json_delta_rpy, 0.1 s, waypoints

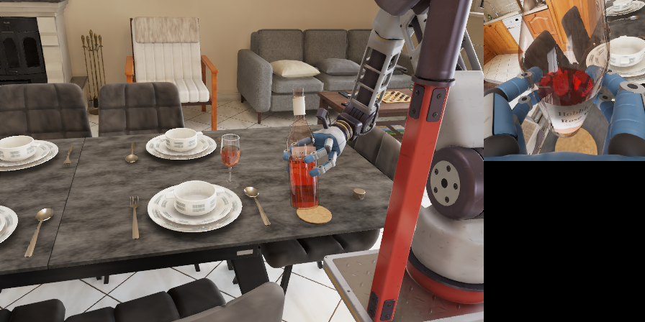R 652 182 917, -46 84 -29, 88 39 -26, 56, tips 18 -36 146, 18 36 146, -18 40 146, -18 -40 146. Base. Camera -209 543 1346, 88 -22 -42, -23 -97 3

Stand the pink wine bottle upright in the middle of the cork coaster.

{"arm": {"position": {"x": -3.0, "y": -36.6, "z": -7.4}, "rotation": {"roll": 2.5, "pitch": -12.8, "yaw": 5.0}, "grip": 0.33, "thumb": {"thumb_x": 0.1, "thumb_y": 32.3, "thumb_z": -10.1}, "index": {"index_x": 0.0, "index_y": -48.4, "index_z": -20.2}, "middle": {"middle_x": 0.0, "middle_y": -50.4, "middle_z": -19.3}, "ring": {"ring_x": 0.0, "ring_y": 47.5, "ring_z": -17.1}}, "base": {"forward": 0.0, "left": -0.6, "turn_left": 0.0}}
